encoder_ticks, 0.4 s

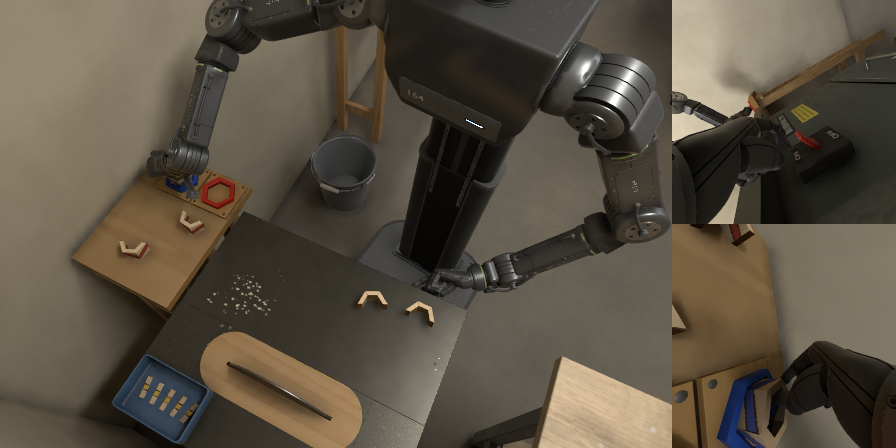R joints 24 66 -55 85 20 -78 76, 394 -567 939, -38 -33 -87, 62 -78 3, 0, tips 13 31 104, 13 47 105, 6 38 53, -9 35 47, -18 35 43. L joints -17 36 -51 79 19 37 -87, 272 120 820, 96 -14 -26, 14 99 0, 0, tips 28 -65 79, 24 -92 102, 4 -33 53, -8 -31 49, -19 -31 46. Torso joints 914. Base. Camera 691 181 1878, -39 -30 -87, -58 81 -2
2319,2804,1423,3012,2281,1164,2913,0,13,31,104,13,47,105,6,38,53,-9,35,47,-18,35,43,1853,2453,1464,2950,2265,2469,1061,0,28,-65,79,24,-92,102,4,-33,53,-8,-31,49,-19,-31,46,914,0,0,2048

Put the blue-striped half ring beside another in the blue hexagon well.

2319,2800,1422,3007,2279,1167,2912,0,14,42,100,16,35,101,6,38,52,-9,35,47,-18,35,43,1853,2453,1464,2949,2265,2469,1062,0,28,-66,79,24,-92,102,4,-33,53,-8,-32,49,-18,-31,46,914,0,0,2048
